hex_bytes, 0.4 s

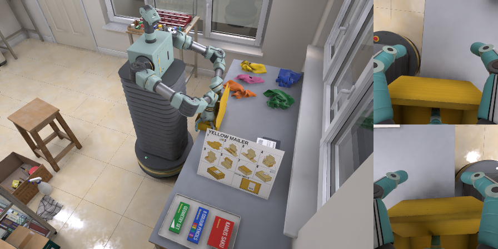R 90 1245 1061, -14 93 -33, -60 18 78, 125, tips 0 -59 147, 48 27 147, -84 49 137. L 189 1247 1336, 10 93 35, 96 -18 22, 142, tips 0 70 147, 54 -31 147, -94 -54 131. Base. Camera 2036, -2 75 67, 100 3 0

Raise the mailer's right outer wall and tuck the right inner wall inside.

7F57F28097FB7DB7D421080080F8008008008008008008007F780A8207F28088130678007DE801800800800800800800800800800
